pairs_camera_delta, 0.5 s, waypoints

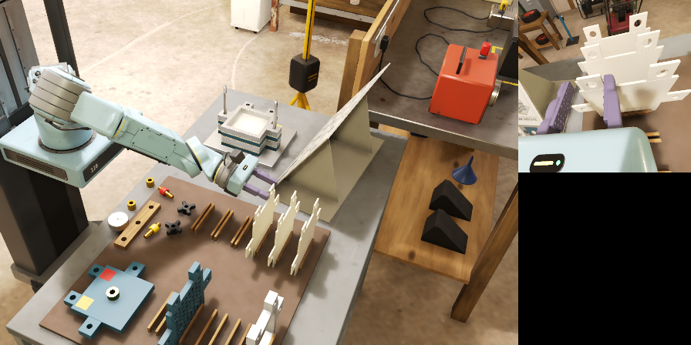R 14 50 1169, 88 45 -13, -41 59 -70, 42. Base. Camera 962, 4 -75 -66

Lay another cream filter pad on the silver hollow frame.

position x=+1 y=+0 z=+0 grip=-40 | base forward=+0 left=+0 turn_left=+0.0
